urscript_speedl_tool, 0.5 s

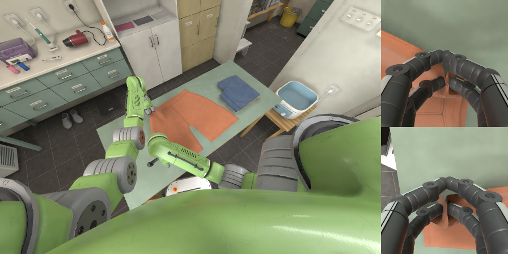R -121 713 158, 0 100 0, -64 0 77, 0, tips 18 -2 147, 18 7 148, -18 9 147, -18 -9 146. L -279 733 489, 0 100 0, -63 0 78, 0, tips 18 2 147, 18 -7 148, -18 -5 146, -18 12 146. Base. Head -12 63. Camera 806, 0 89 45, 100 0 0

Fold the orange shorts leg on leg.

speedl(in_tool([-0.075, -0.001, -0.071, 0.00, 0.06, 0.01]), a=5) # right
rq_move(255) # right
set_thumb([0.000, 0.000, 0.000]) # right
set_index([0.000, 0.000, 0.000]) # right
set_middle([0.000, 0.000, 0.000]) # right
set_ring([0.000, 0.000, 0.000]) # right
speedl(in_tool([-0.038, 0.001, -0.043, -0.02, 0.03, 0.00]), a=5) # left
rq_move(254) # left
set_thumb([0.000, 0.000, 0.000]) # left
set_index([0.000, 0.000, 0.000]) # left
set_middle([0.000, 0.000, 0.000]) # left
set_ring([0.000, 0.000, 0.000]) # left
set_base([0.000, 0.000, 0.000])
set_head([0.00, 0.00])
